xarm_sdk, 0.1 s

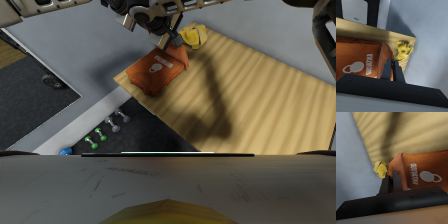R 534 -34 1041, 49 -44 -75, -56 50 -66, 8. L 641 87 1041, 49 -44 -75, 56 -50 66, 8. Base. Head 0 64. Camera 102 0 1325, 44 0 -90, 0 -100 0
right.set_servo_cartesian([533.9, -34.4, 1040.6, -139.0, 0.1, -131.8])
right.set_gripper_position(60)
left.set_servo_cartesian([641.4, 87.1, 1041.2, 138.7, 0.0, 48.4])
left.set_gripper_position(60)
base.move(0.0, 0.0, 0.0)
head.move(-0.1, 64.1)

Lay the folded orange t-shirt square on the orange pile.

right.set_servo_cartesian([519.1, -22.4, 1024.7, -137.7, 0.0, -131.8])
right.set_gripper_position(32)
left.set_servo_cartesian([627.3, 99.4, 1024.6, 137.7, 0.3, 48.4])
left.set_gripper_position(53)
